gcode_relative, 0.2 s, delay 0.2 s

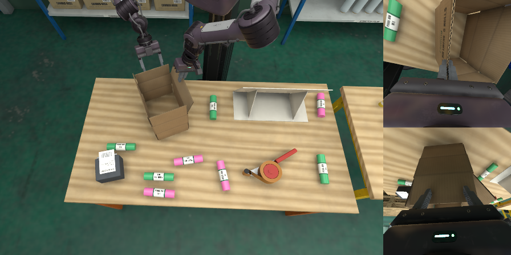R 383 -117 261, 29 40 -87, -81 58 0, 80. L 364 36 261, 27 -20 -94, 76 -56 34, 3. Base. Camera 884 439 1153, -34 -23 -91, -54 84 -1

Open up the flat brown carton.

T1 G91 G1 X8.3 Y10.9 Z-7.7 A1.0 B-0.8 C-0.5 S80.3
T2 G91 G1 X3.2 Y-2.1 Z1.0 A2.6 B2.9 C0.1 S0.3
